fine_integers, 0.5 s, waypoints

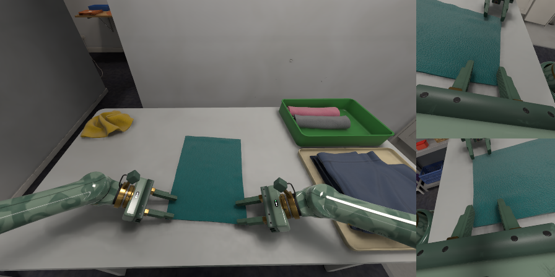R 380 -98 22, 4 89 -46, 100 -6 -1, 43. L 397 112 22, -4 -89 -46, -100 5 -1, 43. Base. Head 0 45. Camera 192 0 522, 71 0 -71, 0 -100 0
38003,-9799,2203,-16032,-15032,-9633,4316,39690,11241,2203,15025,-15859,9230,4337,0,0,0,-16,7862

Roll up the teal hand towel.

38144,-9832,1873,-16040,-15043,-9637,4231,39874,11247,1833,15035,-15871,9233,4337,-12,-52,-3,165,7892
